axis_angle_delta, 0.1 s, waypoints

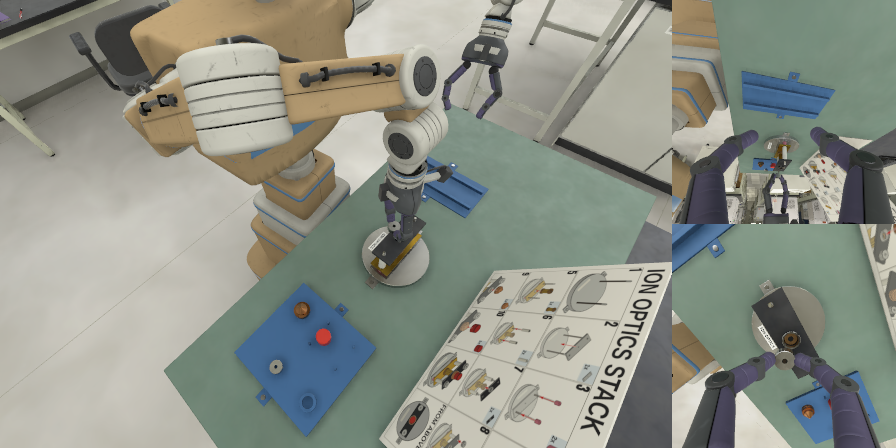R 405 -126 135, 0 -1 -100, 78 -63 0, 19, tips 0 -17 145, 0 19 146. L 388 233 171, 7 -50 -86, 99 15 0, 60, tips 0 39 146, 0 -38 146. Base. Camera 519 -442 663, -34 41 -85, 81 58 -5

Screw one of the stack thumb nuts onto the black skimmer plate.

right position: 1.4 4.4 -0.2; rotation: 0.14 -0.13 0.98 2.0; gripper: 0.5; thumb: 0.0 1.2 -0.5; index: 0.0 -1.9 -0.8
left position: 0.0 0.0 0.0; rotation: 0.77 0.57 -0.30 0.2; gripper: 5.9; thumb: 0.0 0.0 0.0; index: 0.0 0.0 0.0
base: 0.0 0.0 0.1
